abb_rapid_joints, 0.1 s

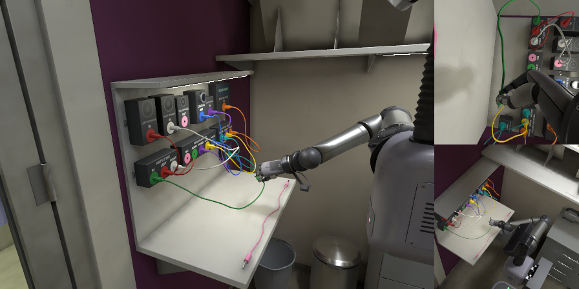R joints 60 102 96 137 3 37 -138, 443 -317 120, 52 -47 -71, 80 56 22, 0, tips 12 30 105, 15 44 106, 5 37 56, -8 36 49. Torso joints 802. Base. Camera 192 539 534, 43 -85 -30, -90 -44 -4
MoveAbsJ [59.7,101.8,95.9,136.6,2.6,37.1,-137.6], vmax, fine, tool0;
g_MoveTo 0.0;
Set_thumb [12.4,29.7,105.0];
Set_index [14.8,44.1,105.9];
Set_middle [5.0,36.7,55.7];
Set_ring [-8.3,35.7,48.8];
Set_torso [802.2];
Set_base [0.0,0.0,0.0];

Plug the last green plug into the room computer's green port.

MoveAbsJ [60.5,106.7,96.5,134.4,-1.1,17.1,-135.3], vmax, fine, tool0;
g_MoveTo 0.1;
Set_thumb [13.4,38.5,102.6];
Set_index [15.6,35.6,103.2];
Set_middle [4.9,36.7,56.3];
Set_ring [-8.3,35.8,48.8];
